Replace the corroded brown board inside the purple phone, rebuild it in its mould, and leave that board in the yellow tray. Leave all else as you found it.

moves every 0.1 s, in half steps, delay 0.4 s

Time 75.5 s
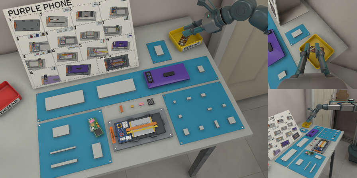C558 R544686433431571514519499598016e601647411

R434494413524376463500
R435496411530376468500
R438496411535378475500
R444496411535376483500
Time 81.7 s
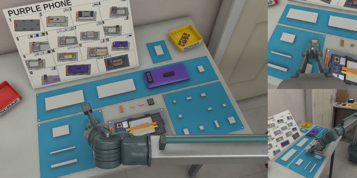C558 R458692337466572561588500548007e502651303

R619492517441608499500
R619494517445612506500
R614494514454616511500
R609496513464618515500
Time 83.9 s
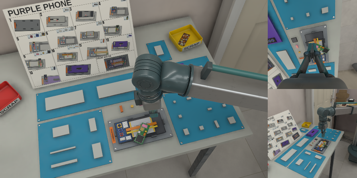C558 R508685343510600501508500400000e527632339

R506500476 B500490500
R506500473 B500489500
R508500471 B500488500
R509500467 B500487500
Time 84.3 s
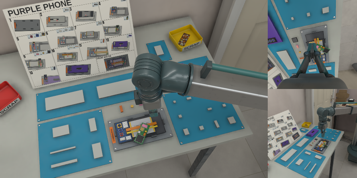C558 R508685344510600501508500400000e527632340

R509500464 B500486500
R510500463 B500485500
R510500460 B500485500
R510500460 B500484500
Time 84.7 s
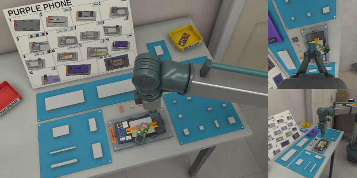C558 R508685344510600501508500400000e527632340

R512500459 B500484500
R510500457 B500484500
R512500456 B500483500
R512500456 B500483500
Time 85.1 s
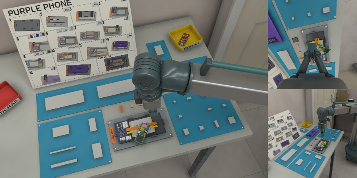C558 R508685344510600501508500400000e527632341

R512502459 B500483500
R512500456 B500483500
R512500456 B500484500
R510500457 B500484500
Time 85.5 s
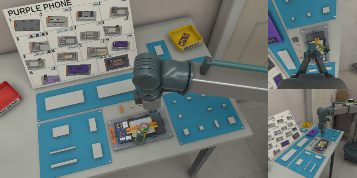C558 R508685345510600501508500400000e527632342

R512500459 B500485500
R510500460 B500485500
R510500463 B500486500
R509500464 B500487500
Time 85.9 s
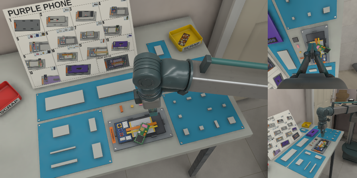C558 R508685344510600501508500400000e527632343

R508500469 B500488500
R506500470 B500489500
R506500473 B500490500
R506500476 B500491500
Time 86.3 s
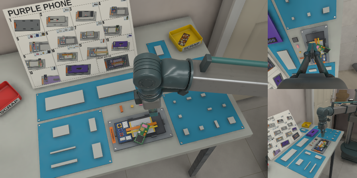C558 R508685344510600501508500400000e527632343

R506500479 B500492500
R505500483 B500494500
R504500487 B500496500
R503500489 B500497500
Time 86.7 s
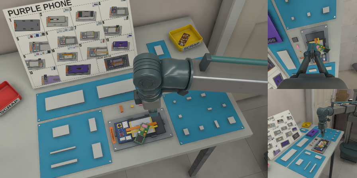C558 R508685344510600501508500400000e527632343

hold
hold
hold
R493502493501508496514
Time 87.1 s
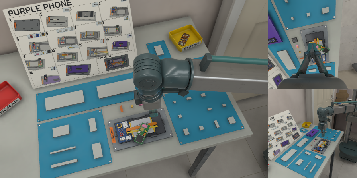C558 R508685344510600501508500400000e528632343

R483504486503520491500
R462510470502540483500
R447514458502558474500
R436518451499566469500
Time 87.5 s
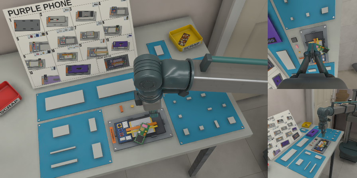C558 R508685343510599501507500400000e527633343

R437520454499566469500
R454524467496548475500
R473526480497530483500
R488520492
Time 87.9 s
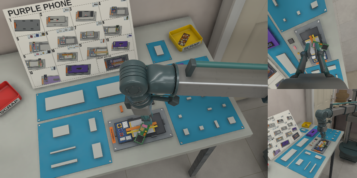C558 R501687337522598498481502402014e514635340

R496510496498506496500
hold
R500502500
hold
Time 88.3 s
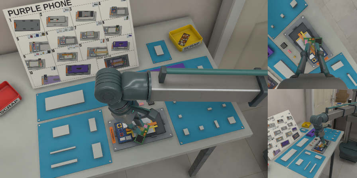C558 R495691333531594490461504408014e502640339

hold
R511508494
R520516491
R521522490
R514524494
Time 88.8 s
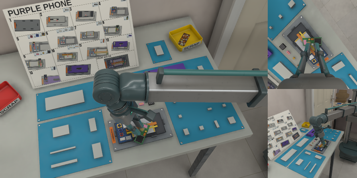C558 R495692333532594490460504409014e502641340

R506518497
hold
hold
R500502500500500500486
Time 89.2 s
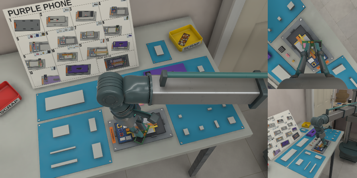C558 R498694332532594490460504408014e504643338

hold
hold
hold
hold
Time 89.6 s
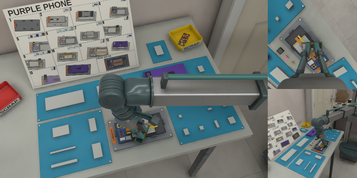C558 R498696332532594490460504409014e505644338

hold
hold
hold
R500486500501500501500
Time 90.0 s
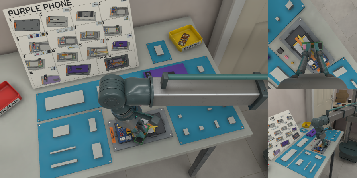C558 R498696332532594490460504409008e505644338

R503472500503504503500
R507456501504518507500
R513454504506536508500
R519466507507566510500
R524480509509592511500
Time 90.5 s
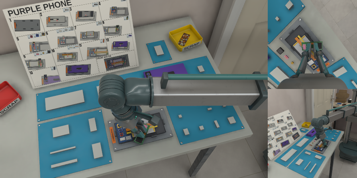C558 R498696332532594490460504409007e505644338

R527492509510610510500
R529498511512618508500
R529502511514622505500
R527502515514624502500
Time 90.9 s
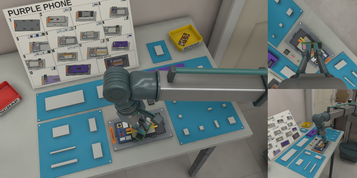C558 R500689332525596487440505420007e512637341

R527502518514626500500
R526500519513626498500
R527500520514624497500
R526500522514624494500
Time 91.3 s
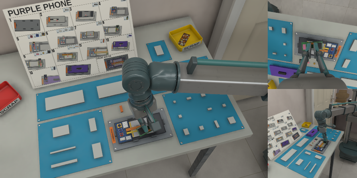C558 R505688334510598483404505473007e525636344

R528502523511624491500
R526502525510624490500
R526506525508612488500
R522510521505596489500
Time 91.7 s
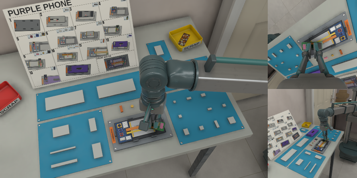C558 R509688337500599486409506541007e534635345

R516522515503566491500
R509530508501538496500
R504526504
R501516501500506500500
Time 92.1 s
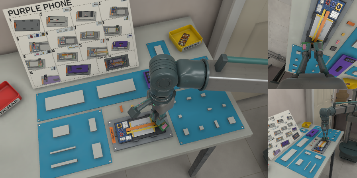C558 R513689341499600492453507588007e539636345

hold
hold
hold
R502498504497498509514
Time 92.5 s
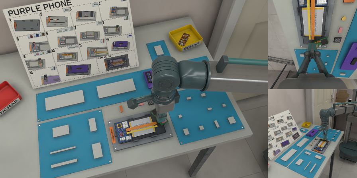C558 R515693342500600493474507596000e540639346

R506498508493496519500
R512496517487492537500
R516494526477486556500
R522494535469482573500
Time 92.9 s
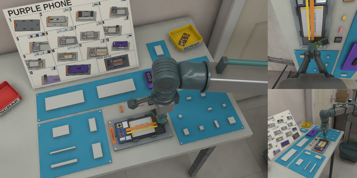C558 R515693342500600493475507597000e540640346

R527494542463478583500
R527494542461478585500
R524494542464480579500
R518494536471484563500
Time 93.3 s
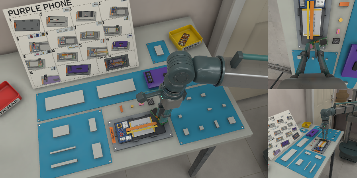C558 R516693345480597484468509594014e550640351

R513496527479490543500
R507498515487494526500
hold
hold
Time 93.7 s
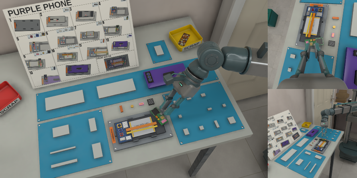C558 R520692351445574462453510588014e574650367

hold
hold
hold
R491504495
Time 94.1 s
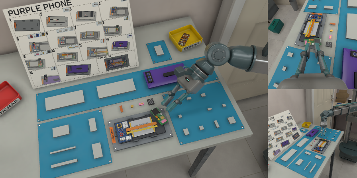C558 R522692354436561454448509585014e583658375

R481508488
R470514482501498501500
R467520480
R474522484
R486522489500498500500
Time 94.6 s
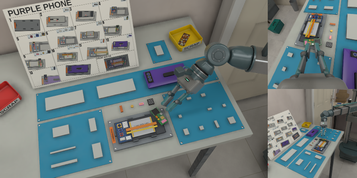C558 R521692353436561454448509585014e582658374

hold
R499508499
hold
hold
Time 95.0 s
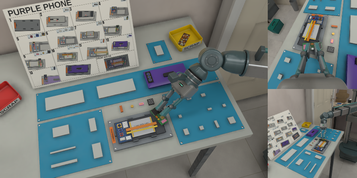C558 R516696350436561454447508585014e578661372

R500500500500500500486
hold
hold
R500502500
hold
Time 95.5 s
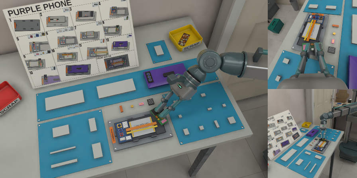C558 R516696350436561454447508584014e577662372

hold
hold
hold
R500490500
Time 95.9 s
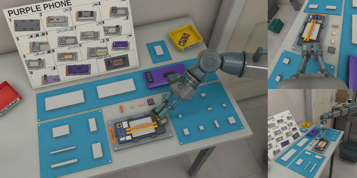C558 R516696350436561454447508584008e577662372

R500480497503504497500
R500476489508512486500
R501480479515522473500
R501488467520532461500
R500494465521538454500
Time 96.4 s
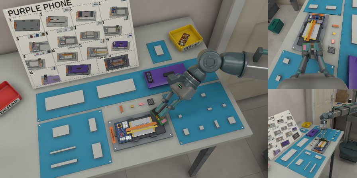C558 R516696350436561454447508584008e577662372

R501494467520536458500
R499496477516530466500
R500496486511520477500
hold
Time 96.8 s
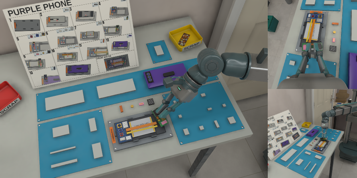C558 R516693346443576469461509592008e574651361

R500500497
hold
hold
R500504500499498499500
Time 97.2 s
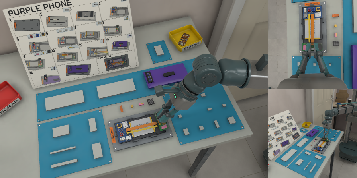C558 R516692343452586481475507596008e569647353

R500508500499496499500
R500512500
R499512501
R497510503
R499506504501500501500
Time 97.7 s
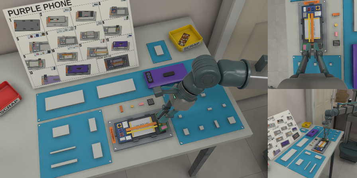C558 R516693343453587482475507597008e568646352

R500506503507500501500
R500506500511500503500
R500506497511500503500
R498506496509500503500
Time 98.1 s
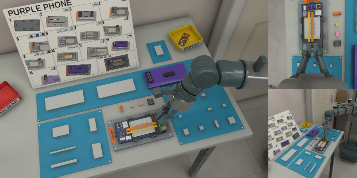C558 R516694343454587481474508596008e567648353

R497506497
hold
R496504499
R496504499
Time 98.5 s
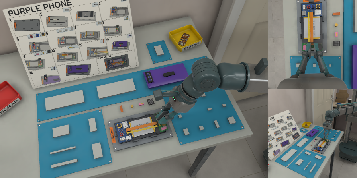C558 R516695343452587486474501597008e568648350

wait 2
R493504499
R490504496
R487504496499500501500
R487504496499500507500
R490506499495500517500
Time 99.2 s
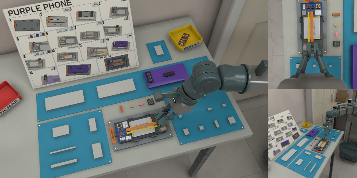C558 R516695343452587487474500597008e568648350

R494508500492500526500
R500510500491500533500
R503510500490500537500
R504508501491500536500
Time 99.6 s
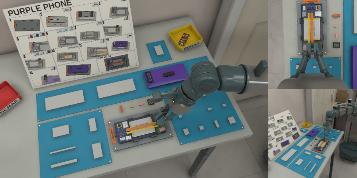C558 R515695342451586487474500597008e567649349

R504508501492500529500
R501504501495500517500
R500502500497500509500
hold
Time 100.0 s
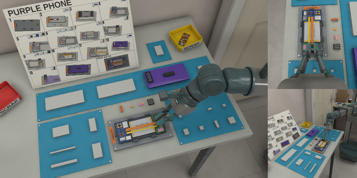C558 R515696342436575483474500597008e577656352

hold
hold
hold
R500498500
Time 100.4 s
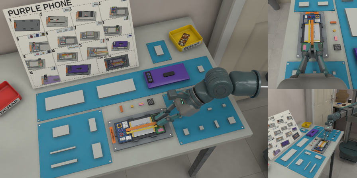C558 R515697342429568481474500596008e580659352

hold
R500498500500500500510
R500500500500500500506
hold
R500500500
R500498500
R497488500
